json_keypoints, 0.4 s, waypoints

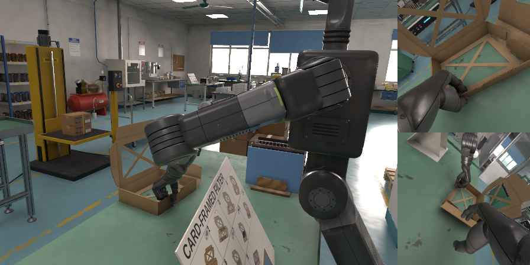R 502 -242 109, 1 7 -100, 11 99 7, 60, tips 15 10 125, 23 84 126, 6 84 125, -10 40 66, -21 39 60. L 456 47 17, -16 -11 -98, -99 5 16, 0, tips 13 -39 124, 21 -49 124, 7 -50 123, -10 -43 56, -22 -41 51. Base. Camera -7 856 502, 40 -89 -23, -91 -41 4
{"right": {"points": [500.0, -249.7, 228.8, 497.2, -281.3, 106.4, 506.0, -202.2, 111.7], "thumb": [14.8, 9.6, 124.5], "index": [23.5, 84.1, 125.7], "middle": [6.1, 84.4, 125.4], "ring": [-9.8, 40.3, 66.4], "little": [-21.2, 38.8, 59.8]}, "left": {"points": [475.3, 59.3, 134.9, 445.9, 47.1, 18.8, 465.6, 46.1, 15.6], "thumb": [13.3, -39.0, 123.6], "index": [21.4, -48.9, 123.6], "middle": [7.2, -50.4, 122.6], "ring": [-10.4, -43.1, 56.2], "little": [-21.8, -41.3, 50.9]}, "base": [0.0, 0.0, 0.000]}

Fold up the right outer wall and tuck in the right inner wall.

{"right": {"points": [505.9, -222.3, 192.8, 502.1, -254.3, 70.5, 511.0, -175.0, 75.6], "thumb": [14.7, 9.3, 124.5], "index": [23.6, 83.9, 125.7], "middle": [6.0, 84.7, 125.9], "ring": [-9.8, 40.4, 66.4], "little": [-20.6, 38.6, 59.1]}, "left": {"points": [473.1, 60.1, 121.4, 442.3, 48.9, 5.5, 462.0, 47.9, 2.1], "thumb": [20.1, -75.9, 103.1], "index": [19.4, -34.7, 116.4], "middle": [4.3, -37.4, 115.0], "ring": [-10.6, -43.3, 56.1], "little": [-21.3, -41.4, 50.7]}}
